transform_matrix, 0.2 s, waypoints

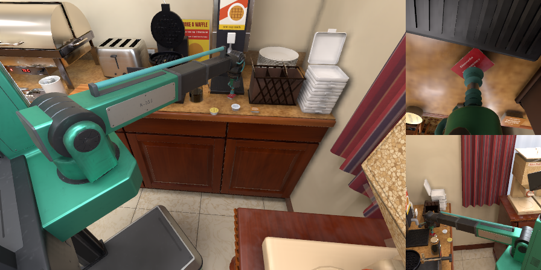R 809 155 896, -1 0 -100, 95 -30 -1, 0. Camera 65 -479 1474, 47 56 -68, 77 -64 0
matrix: 0.302 0.953 -0.006 0.809 0.953 -0.302 0.001 0.155 -0.001 -0.006 -1.000 0.896; gripper: 0.000

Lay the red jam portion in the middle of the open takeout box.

matrix: 0.302 0.953 -0.006 0.809 0.953 -0.302 0.001 0.155 -0.001 -0.006 -1.000 0.882
